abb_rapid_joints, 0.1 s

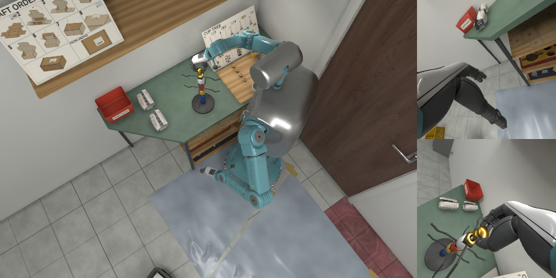R joints 64 23 -52 114 41 -100 49, 474 -69 1186, 1 1 -100, 96 26 1, 25, tips 15 26 124, 24 66 125, 7 65 125. L joints -45 40 -5 108 -5 -22 44, 189 360 800, 0 0 -100, -100 0 0, 96, tips 15 12 123, 21 -106 124, 4 -106 125. Torso joints 456. Base. Camera -52 740 2586, 19 -31 -93, -89 -46 -3
T_ROB_R: MoveAbsJ [63.7,23.3,-51.6,113.7,40.8,-100.1,48.9], vmax, fine, tool0;
T_ROB_R: g_MoveTo 24.7;
T_ROB_R: Set_thumb [15.3,25.7,124.3];
T_ROB_R: Set_index [24.4,65.6,125.1];
T_ROB_R: Set_middle [6.6,65.1,125.0];
T_ROB_L: MoveAbsJ [-45.5,39.6,-5.2,107.8,-4.8,-22.1,44.2], vmax, fine, tool0;
T_ROB_L: g_MoveTo 96.0;
T_ROB_L: Set_thumb [15.2,12.0,123.1];
T_ROB_L: Set_index [21.2,-105.7,124.2];
T_ROB_L: Set_middle [4.1,-106.2,125.3];
Set_torso [456.2];
Set_base [0.0,0.0,0.0];

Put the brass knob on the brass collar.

T_ROB_R: MoveAbsJ [62.7,23.7,-51.7,114.2,40.0,-99.2,49.1], vmax, fine, tool0;
T_ROB_R: g_MoveTo 9.8;
T_ROB_R: Set_thumb [16.4,41.9,120.3];
T_ROB_R: Set_index [23.0,57.3,122.6];
T_ROB_R: Set_middle [6.2,58.2,122.4];
T_ROB_L: Set_index [21.2,-105.6,124.3];
T_ROB_L: Set_middle [4.1,-106.1,125.3];
Set_base [-0.2,0.1,0.0];
